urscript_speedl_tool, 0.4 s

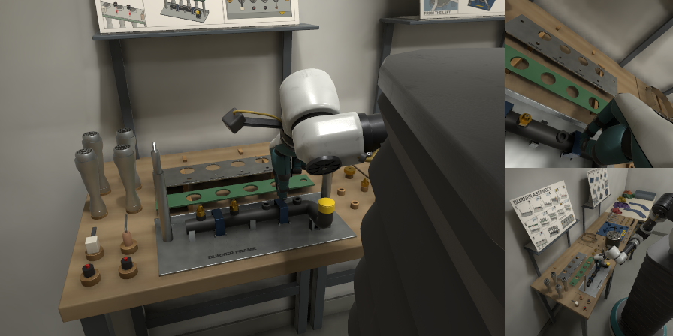R 48 330 577, 0 100 0, -9 0 100, 0, tips 14 42 124, 17 51 126, 7 45 63, -10 43 56, -22 42 51. Base. Camera 393, -1 44 90, 100 2 0

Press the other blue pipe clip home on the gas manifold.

speedl(in_tool([0.000, 0.001, 0.008, 0.00, 0.00, 0.00]), a=5)
rq_move(255)
set_thumb([0.000, 0.000, 0.000])
set_index([0.000, 0.000, 0.000])
set_middle([0.000, 0.000, 0.000])
set_ring([0.000, 0.000, 0.000])
set_little([0.000, 0.000, 0.000])
set_base([0.000, 0.000, 0.000])
